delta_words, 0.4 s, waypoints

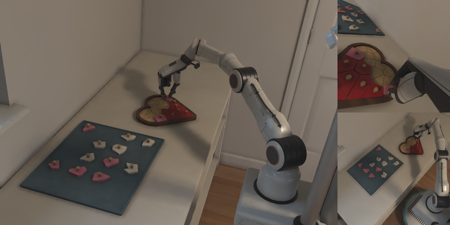R 64 951 1816, -1 100 -2, -100 -1 -8, 0, tips 21 51 177, 23 82 178, 9 63 92, -15 60 82, -31 59 74. Base. Camera 1775, 4 50 86, 100 -7 0

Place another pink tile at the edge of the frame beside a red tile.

R right 4 down 4 away 4 cw 1t501507498i501494498m500500500r500500500l501500501 B500500500
